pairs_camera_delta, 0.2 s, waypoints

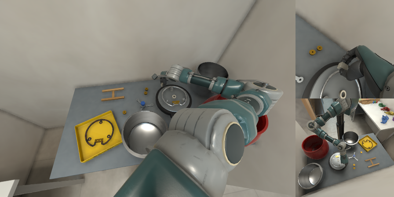R 108 -102 770, 0 56 83, -15 -82 55, 15, tips 15 33 124, 23 62 125, 6 62 125, -10 42 56, -22 42 51. Base. Head -48 56. Camera 733, 0 -56 -83

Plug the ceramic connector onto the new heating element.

position x=+39 y=+31 z=-24 rotation rx=+0.0 ry=+0.9 rz=+0.6 grip=-14 thumb thumb_x=+2 thumb_y=+21 thumb_z=-8 index index_x=-1 index_y=-11 index_z=-4 middle middle_x=+0 middle_y=-10 middle_z=-4 ring ring_x=+0 ring_y=+0 ring_z=+0 little little_x=+1 little_y=+0 little_z=+0 | base forward=+0 left=+0 turn_left=+0.0 | head pan=+0.1 tilt=+0.0
